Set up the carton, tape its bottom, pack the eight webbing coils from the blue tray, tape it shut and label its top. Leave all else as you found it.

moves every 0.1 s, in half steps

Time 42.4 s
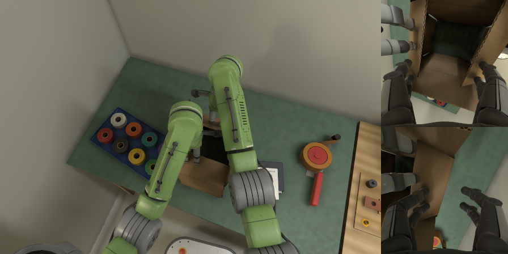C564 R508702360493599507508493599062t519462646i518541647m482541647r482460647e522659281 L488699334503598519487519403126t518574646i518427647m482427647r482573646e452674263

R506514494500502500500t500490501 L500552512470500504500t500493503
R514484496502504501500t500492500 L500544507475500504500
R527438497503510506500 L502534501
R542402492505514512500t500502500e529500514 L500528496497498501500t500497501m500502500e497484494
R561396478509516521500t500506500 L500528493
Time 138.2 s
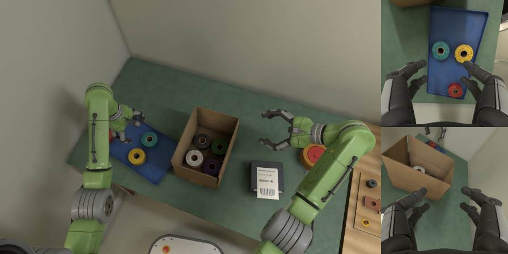C564 R548697340427556540516457589066t519459647i518541647m482541647r482459646e544676258 L424721356511599505452510413071t518544647i518457647m482457646r482543646e415683280

L385552528498508511500
L386550529497508510500
Re501498503 L386548529496508511500e463520541
L392546528497508512500
L416536521499506509500
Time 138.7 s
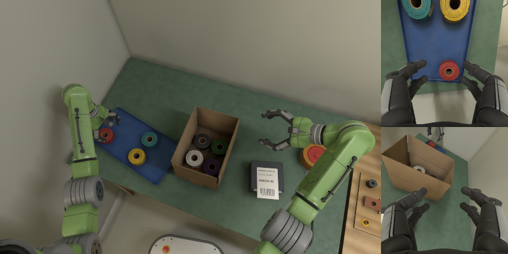C564 R548697340427556540516458589066t519459647i518541647m482541647r482459646e544676258 L394735364503600500445502417071t518544647i518457647m482457646r482543646e405688289

L444520514500504507500
L474510506
L493502500
hold
hold
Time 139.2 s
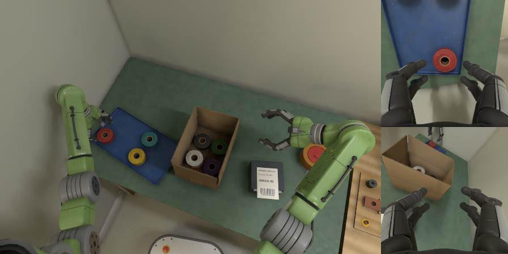C564 R548697340427556540516457589066t519459647i518541647m482541647r482459646e544676258 L387738366500600500443500418071t518544647i518457647m482457646r482543646e402688291

hold
hold
L501500498
hold
L502498497
hold
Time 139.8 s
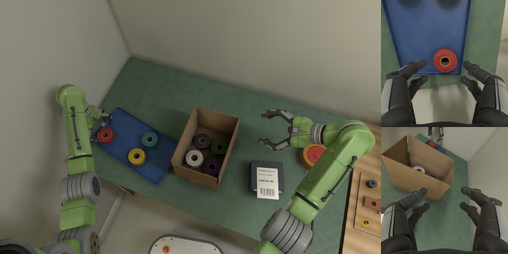C564 R548697340427556540516457589066t519459647i518541647m482541647r482459646e544676258 L387738366500600500443500418071t518544647i518457647m482457646r482543646e402688291

L501498498
hold
L499506497
L498518496
L498534496
L496548495
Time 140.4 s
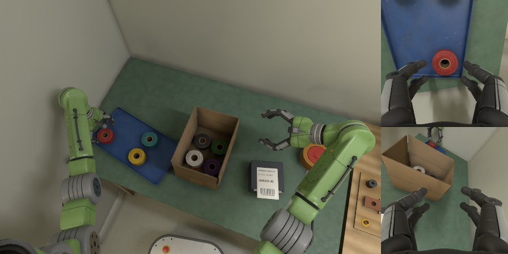C564 R548697340427556540516457589066t519459647i518541647m482541647r482459646e544676258 L387742366500600500443500418071t518544647i518457647m482457646r482543646e403690291

L497552494
L499546495
L499534497
L501522498
L499512497
